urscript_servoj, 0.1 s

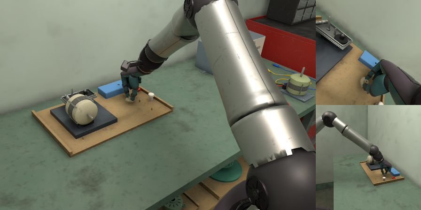R joints 39 61 0 64 35 25 -52, 633 -391 36, -1 0 -100, 96 -26 0, 3, tips 15 33 125, 16 58 127, 6 43 74, -10 40 66, -21 39 60. Torso joints 680. Camera 72 363 585, 43 -73 -53, -84 -54 6
servoj([0.6859, 1.0636, 0.0024, 1.1186, 0.6126, 0.4296, -0.9119])
rq_move(247)
set_thumb([0.015, 0.033, 0.125])
set_index([0.016, 0.058, 0.127])
set_middle([0.006, 0.043, 0.074])
set_ring([-0.010, 0.040, 0.066])
set_little([-0.021, 0.039, 0.060])
set_torso([0.680])

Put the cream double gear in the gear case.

rq_move(254)
set_thumb([0.015, 0.040, 0.123])
set_index([0.017, 0.050, 0.124])
set_middle([0.006, 0.043, 0.071])
set_ring([-0.010, 0.040, 0.063])
set_little([-0.021, 0.039, 0.057])
